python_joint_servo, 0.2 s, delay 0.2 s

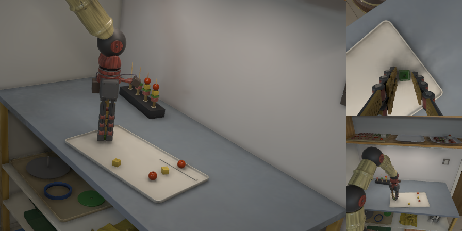R joints -2 14 37 90 0 39 -164, 580 22 27, -1 0 -100, 25 97 0, 32. Torso joints 29. Base. Camera 121 -1260 691, 43 81 -40, 90 -42 12
arm.servo_j([-0.036, 0.253, 0.645, 1.568, 0.005, 0.676, -2.860])
arm.gripper.move(0.032)
torso.move(0.029)
base.move(0.000, 0.000, 0.000)

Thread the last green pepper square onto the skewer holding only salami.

arm.servo_j([-0.035, 0.255, 0.647, 1.568, 0.012, 0.671, -2.865])
